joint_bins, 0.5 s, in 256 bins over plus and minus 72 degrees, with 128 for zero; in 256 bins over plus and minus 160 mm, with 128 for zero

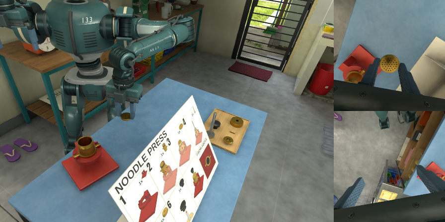R joints 131 41 -94 115 -52 98 -104, 327 -133 348, 0 0 -100, 0 100 0, 110. L joints 111 48 -110 98 103 -84 29, 480 247 178, 0 1 -100, 29 96 1, 40. Torso joints 447. Base. Camera 1084 329 662, -79 8 -61, 5 100 7

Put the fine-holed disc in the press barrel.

128 128 128 128 128 128 128 255 119 92 132 92 132 129 128 70 129 128 128 128
